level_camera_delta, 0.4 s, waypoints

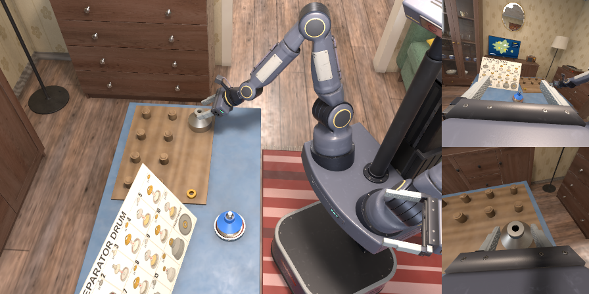R -73 1117 1071, -78 61 15, 19 0 98, 66. L 369 801 438, -96 7 27, 26 -8 96, 110. Base. Camera 1213, 0 78 62, 100 0 0

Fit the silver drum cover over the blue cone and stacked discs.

R488514502 L500500500
